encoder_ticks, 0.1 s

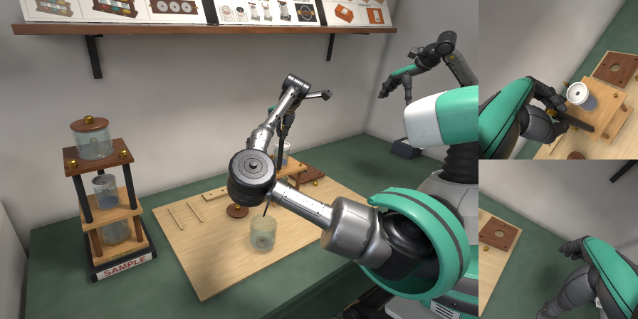R joints 134 72 -68 106 -92 110 -139, 438 -340 414, 0 0 -100, 98 -18 0, 96, tips 15 -12 123, 21 106 124, 4 106 125, -13 107 122, -28 104 102. L joints 119 40 -76 98 82 -79 35, 568 69 311, 7 -1 -100, -90 43 -7, 10, tips 16 -34 124, 24 -59 125, 6 -59 125, -10 -43 56, -22 -41 51. Torso joints 169. Base. Camera -79 665 660, 74 -48 -46, -54 -84 2
3573,2862,1274,3255,997,3305,468,96,15,-12,123,21,106,124,4,106,125,-13,107,122,-28,104,102,3397,2502,1183,3168,2977,1153,2446,10,16,-34,124,24,-59,125,6,-59,125,-10,-43,56,-22,-41,51,169,0,0,2048

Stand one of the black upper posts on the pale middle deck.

3573,2862,1274,3255,997,3305,468,96,15,-12,123,21,106,124,4,106,125,-13,107,122,-28,104,102,3389,2505,1179,3177,2969,1158,2450,0,16,-43,121,23,-55,124,6,-55,123,-10,-44,55,-22,-41,51,169,0,0,2048
